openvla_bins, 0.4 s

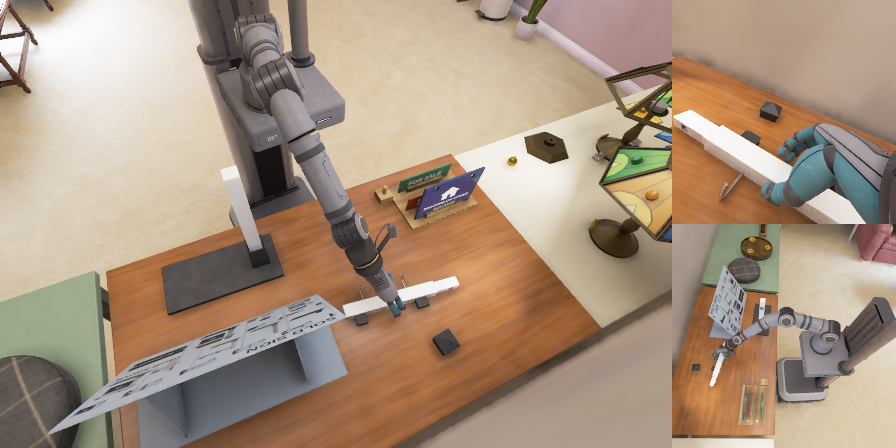R 140 170 808, 38 40 83, 29 80 -52, 39, tips 13 15 104, 18 66 105, 3 67 105. Base. Camera 1515, 2 -55 -84

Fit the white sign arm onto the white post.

130 130 132 128 128 128 137 128 128 128 128 128 128 128 128 128 128 128 128
